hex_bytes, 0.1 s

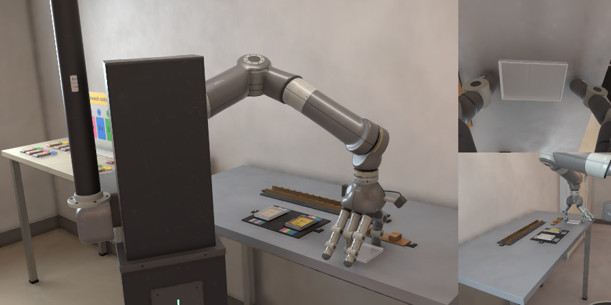R 315 557 1169, -1 100 -1, -71 -2 -70, 93, tips 0 -60 176, 30 124 158, 0 57 178, -30 123 159. Base. Camera 580, -1 24 97, 100 5 0

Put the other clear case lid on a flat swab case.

8008008008008008006DD8008427FD8007F380A8007BB7FE800800800800800800
